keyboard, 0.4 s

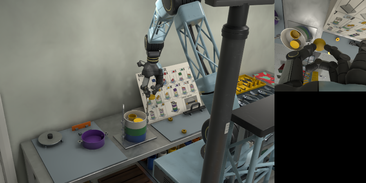R 94 746 1479, 1 100 -1, 71 0 70, 24, tips 0 -25 177, 30 123 158, 0 23 179, -30 -25 119. Base. Camera 972, 1 45 89, 100 -2 0

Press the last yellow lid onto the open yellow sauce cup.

> a36 r8 s14 e10 x15
